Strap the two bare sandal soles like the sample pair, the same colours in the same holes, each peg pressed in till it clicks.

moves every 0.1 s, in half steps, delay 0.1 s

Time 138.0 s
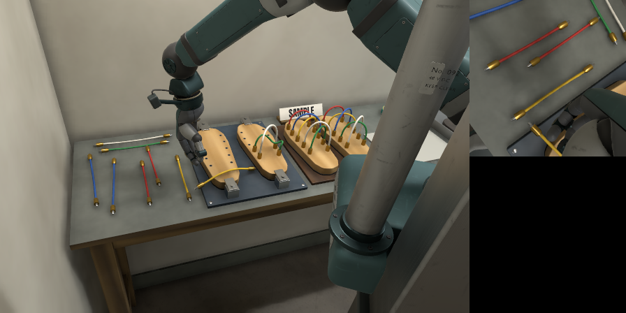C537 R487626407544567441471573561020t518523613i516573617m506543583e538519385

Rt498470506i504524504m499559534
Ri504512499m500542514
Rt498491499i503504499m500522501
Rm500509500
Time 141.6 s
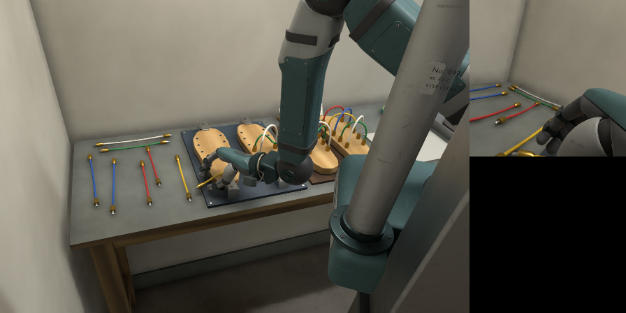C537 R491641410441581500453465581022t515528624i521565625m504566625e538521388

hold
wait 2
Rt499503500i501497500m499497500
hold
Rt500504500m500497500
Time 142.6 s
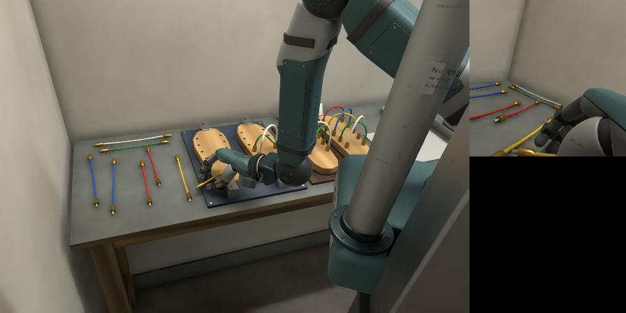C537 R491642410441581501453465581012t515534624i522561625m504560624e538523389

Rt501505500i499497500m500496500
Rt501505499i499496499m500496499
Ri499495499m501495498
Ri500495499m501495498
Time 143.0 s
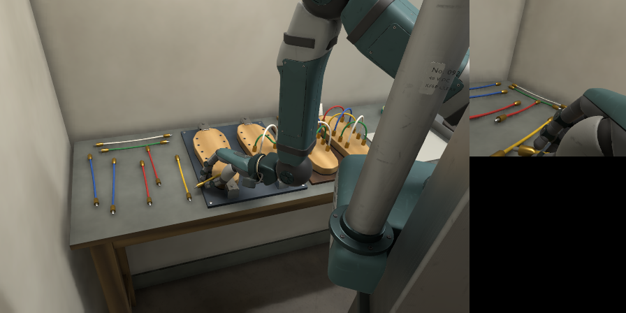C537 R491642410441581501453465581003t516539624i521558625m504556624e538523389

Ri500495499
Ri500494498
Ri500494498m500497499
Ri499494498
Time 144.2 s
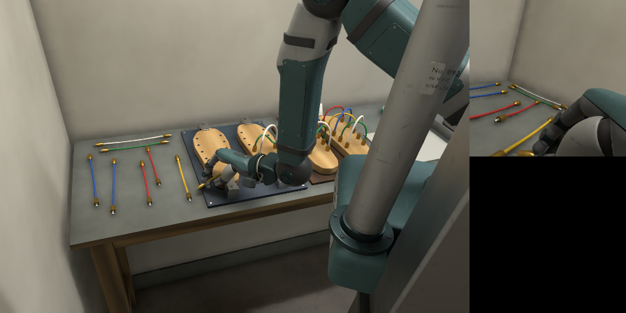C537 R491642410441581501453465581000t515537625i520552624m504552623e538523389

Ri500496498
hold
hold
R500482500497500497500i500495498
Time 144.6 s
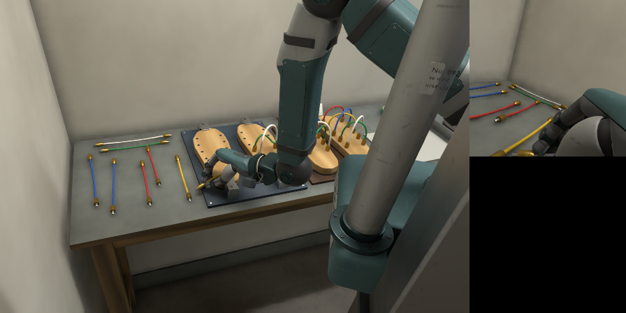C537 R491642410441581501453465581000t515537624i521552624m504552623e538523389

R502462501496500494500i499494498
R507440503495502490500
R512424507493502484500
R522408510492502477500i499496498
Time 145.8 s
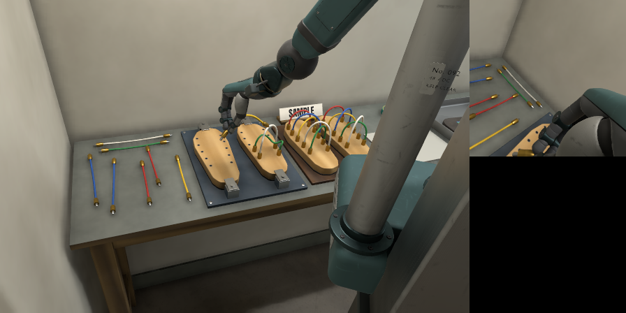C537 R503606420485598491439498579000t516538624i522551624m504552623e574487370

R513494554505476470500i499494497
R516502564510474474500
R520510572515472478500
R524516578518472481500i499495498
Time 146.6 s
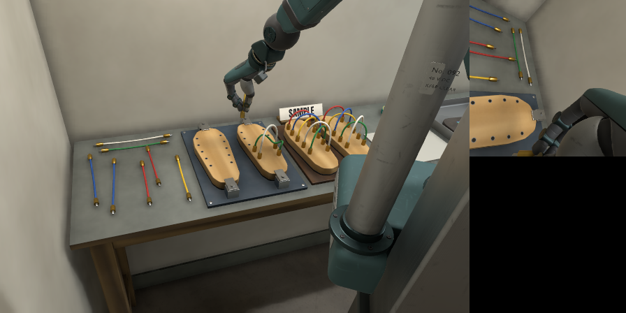C537 R512609448519598510416511553000t515537625i521550623m504552623e570493383

R517568545518490498500
R511572528512496502500
R508566514507500503500i500497499
R504552506i500498499
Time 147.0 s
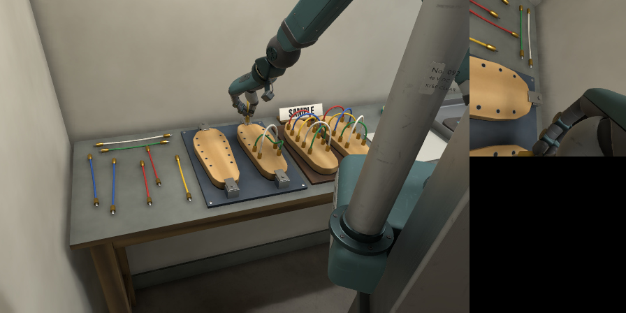C537 R515621459521595524412508546000t515537625i521550623m504552623e566500392

R504540501i500499499
R500522500502500501500i500498499
R500508500
R500500500i499496498
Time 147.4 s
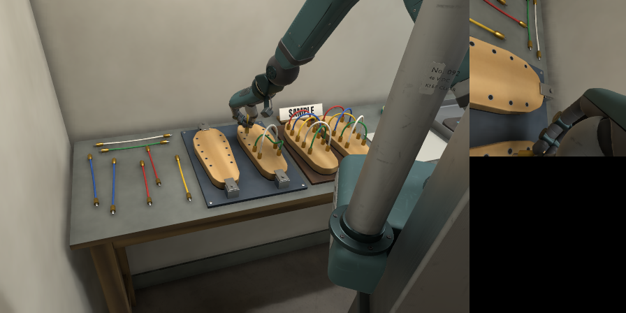C537 R516630460520595525412507547000t515538624i521551623m504552623e563505397

Ri499495498
hold
Ri500496499
Ri500498499
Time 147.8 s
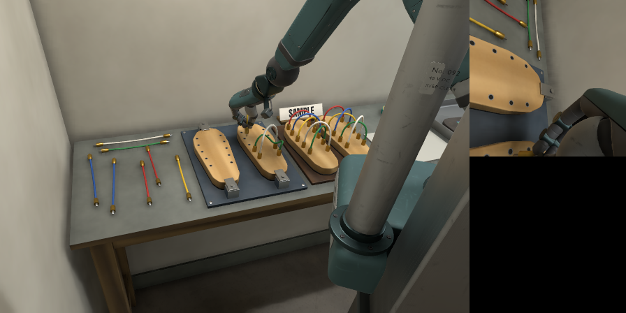C537 R516630460520595525412506547000t515537625i521551623m504552623e563505397

hold
R496502500t501504499
R491506501500498500500i500497499
R492510499i500496498
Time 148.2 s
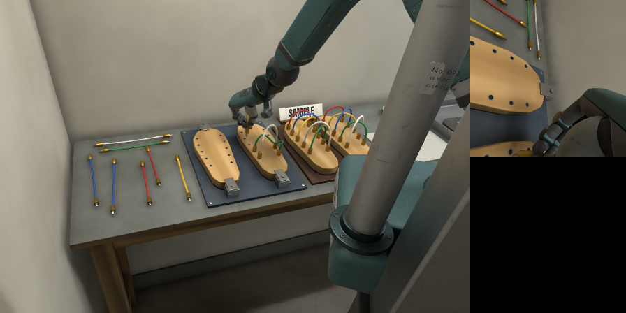C537 R515630460520595525412506547000t515537625i521551623m504552623e563505397

R496510500i499495498
R500510500i499495498
R500510500
R501508496497506503500
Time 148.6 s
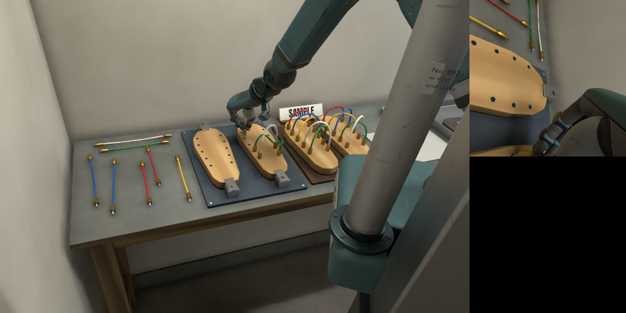C537 R514632460520595525411506546000t515537625i521551623m504552623e561507398

R504506491493512506500
R505504487490518509500t502507499
R504504489488522510500
R503506493487522512500t503507498
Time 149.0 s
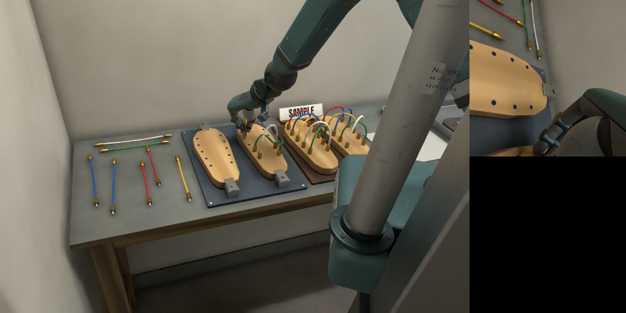C537 R514633459518596521415505552000t514538625i521550623m504551623e561507398

R504506495489522511500i500495498
R504506495489520511500
R503506497489520511500t503504499
R504504500491520512500
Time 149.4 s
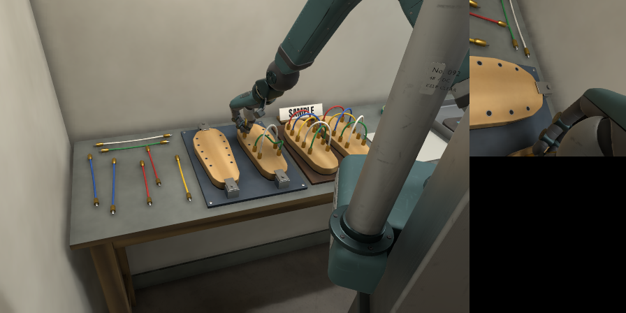C537 R514633458512599511423502564000t514539624i521550623m504552623e562506398

R504504501491520512500t502503500
R504504501491520512500
R504504501494518510500i499497498
R504504500495512507500t502503499i500499499
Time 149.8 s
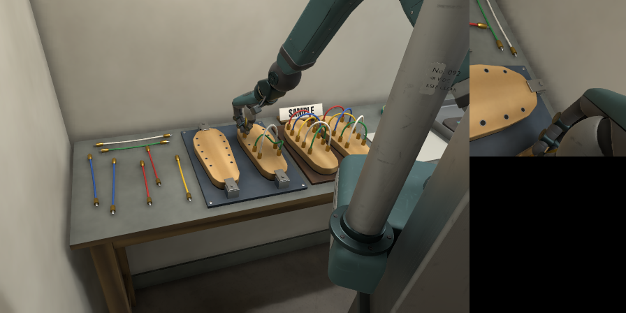C537 R515633458505600504433500574000t515538625i521549623m504551623e563506398

hold
Ri500499500
hold
hold
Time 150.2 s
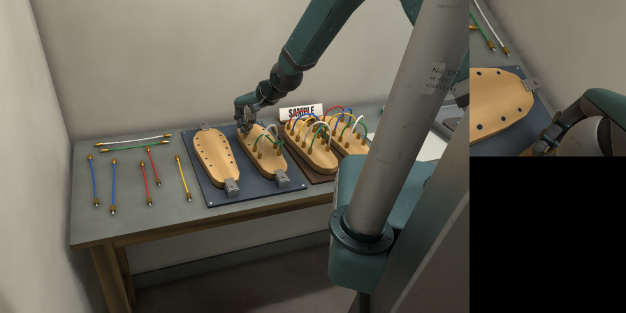C537 R515633458502600502437500578000t515538625i521549622m504551622e563506398

hold
R500506500i499500500
R501508498i499501500
R501512498
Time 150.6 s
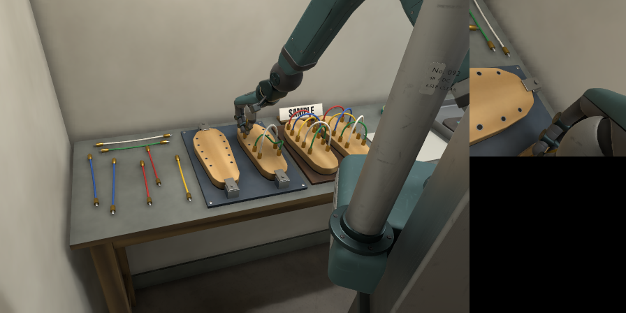C537 R515633458502600502437500578000t515538625i521549623m504551622e563506398

R501516496i500501501m500499499
Rt502505499i501500501
hold
Rt501507498i500498499
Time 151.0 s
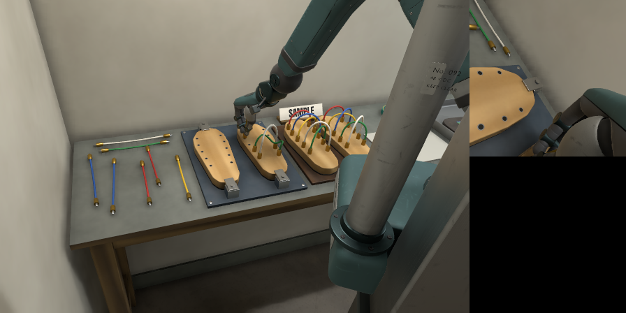C537 R515634457502600502437499578000t516538625i521551624m504550621e562507399

Rt501508497m500500501
hold
R502512501t499501500
R503516499t499501500i500497499
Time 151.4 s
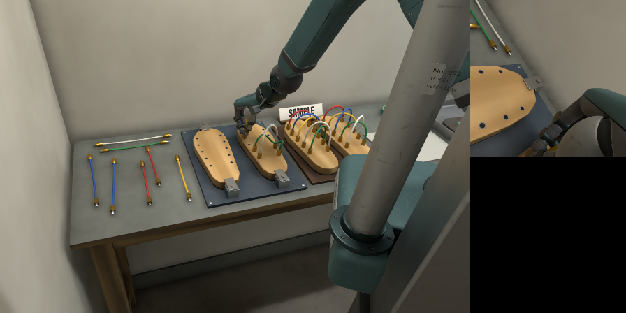C537 R515634457502600502437500578000t517541624i521553624m504549621e562507399

R503520497
R503524497t498503499
Rm500502502
Rt498505498m500503502
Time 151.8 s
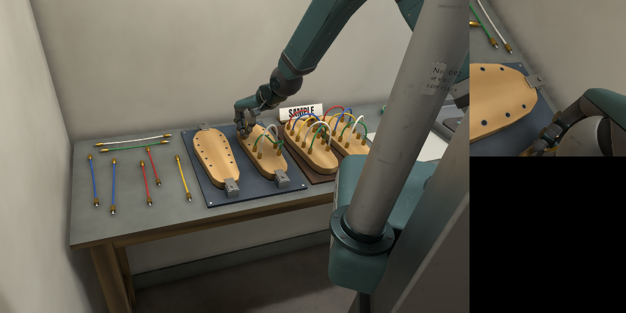C537 R515636457502600502437499578000t517539624i522552624m504548621e562508399

hold
hold
R500508500t499499500i499504501m500503504
R500500500
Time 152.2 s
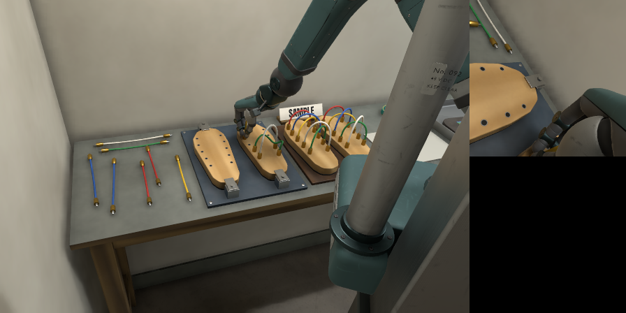C537 R515636457502600502437499578000t517540624i522552624m504548621e562508400

R499496502m500502504
R500494500t499500500i500502501m500501503
R498492499m500499502
R498492499m500499501
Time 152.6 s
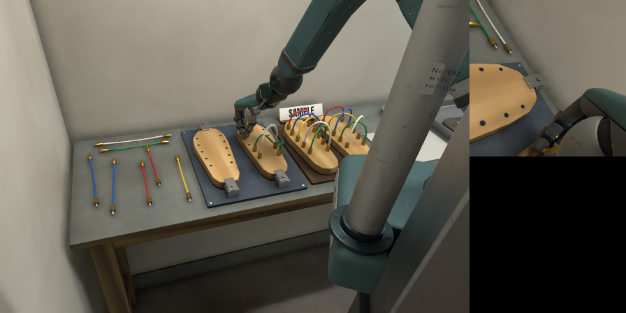C537 R515635457502600502437500578000t516538624i521556625m504549624e562507399

Rt500504499i500497499m500501500
R500496500t500505499m500500499
R500498500
hold
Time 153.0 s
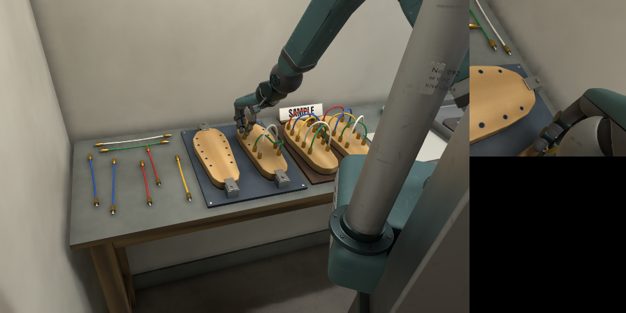C537 R515634457502600502437500578000t515539624i521555625m504550625e563507399

hold
hold
Ri500499500
hold
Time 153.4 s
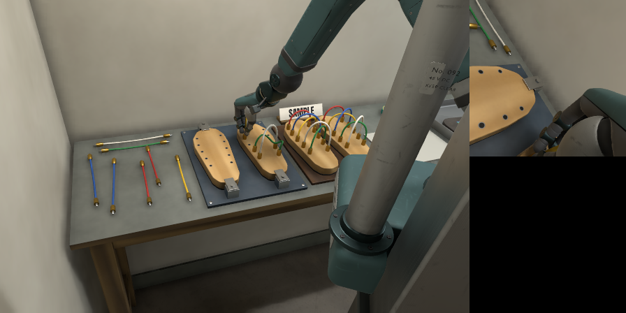C537 R515634457502600502437500578000t515540624i521554625m504550625e563507399

hold
hold
hold
Rt500504499
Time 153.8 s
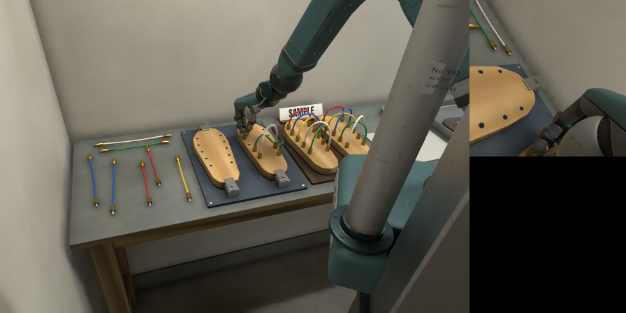C537 R515634457502600502437500578000t515540624i521554625m504550625e563507399

hold
R499498502t500502499i500501500m500501500
R497498503t500496499i500505500m500507500
R490492498500498500500t500490500i500510500m500514500
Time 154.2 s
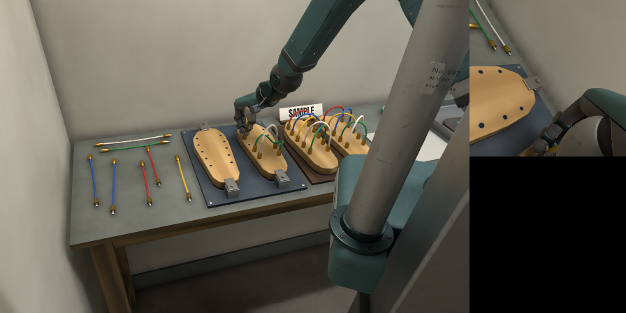C537 R515634457502600502437500578000t515540624i521554625m504550625e563507399

R481480488500496500500t500489500i500510500m500515500
R477458482500494500500
R477436482500494500500
R483430489502488494500
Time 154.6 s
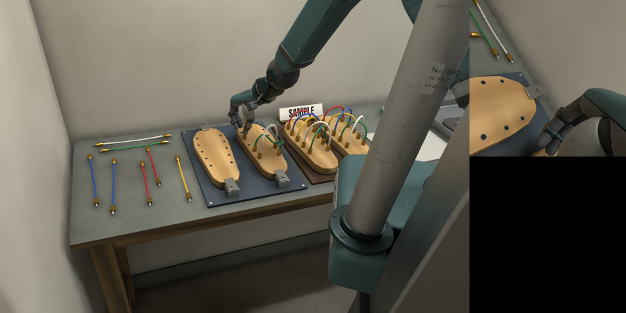C537 R512630456502600502435500576020t515529624i521564625m504564625e563504396

R487442499505478487500
R492464510509472482500
R494486515510468480500
R497498514509468478500
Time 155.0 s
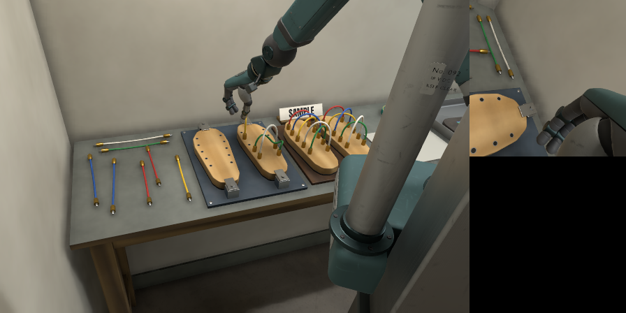C537 R509618456509599507426503567023t515528624i521565625m504566625e565499390

R499502515509468478500
R498500516510468480500
R498500516510468480500
R499502515508468479500
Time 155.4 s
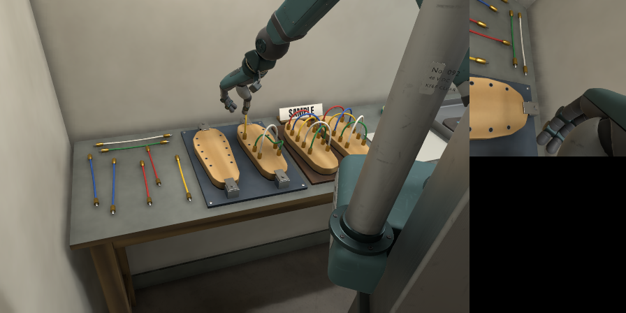C537 R509618459522596517413511548023t515528624i521565625m504566625e564501392

R501502515508468479500
R501500515507466481500
R501500515509466482500
R501502515507466481500
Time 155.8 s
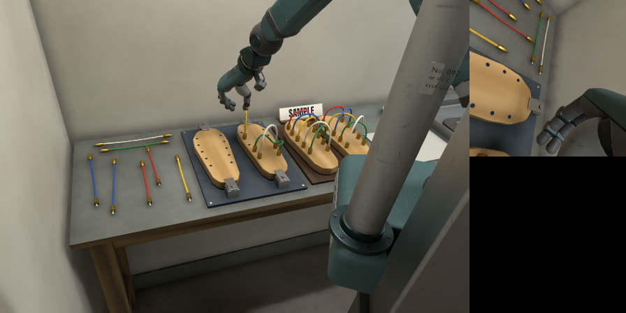C537 R509618463530591528407522528023t515528624i521565625m504566625e563503393

R501502515507466481500
R501500515507466481500
R501502515506466483500
R501502515506466483500
